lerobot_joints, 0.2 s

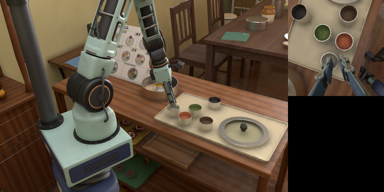R joints -7 26 20 128 -49 29 -74, 425 116 945, 21 -16 -97, -61 -80 0, 20. Torso joints 420. Base. Camera -225 -736 1617, 44 74 -51, 84 -54 -6
{"j1.pos": -7.5, "j2.pos": 25.6, "j3.pos": 20.1, "j4.pos": 128.0, "j5.pos": -49.1, "j6.pos": 29.5, "j7.pos": -73.7, "grip.pos": 14, "t1.pos": 419.6, "forward.pos": 0.0, "left.pos": 0.0, "turn_left.pos": 0.0}

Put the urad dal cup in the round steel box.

{"j1.pos": -8.7, "j2.pos": 27.0, "j3.pos": 18.9, "j4.pos": 127.8, "j5.pos": -50.8, "j6.pos": 28.6, "j7.pos": -71.8, "grip.pos": 14, "t1.pos": 419.5, "forward.pos": -0.1, "left.pos": -0.3, "turn_left.pos": 0.0}
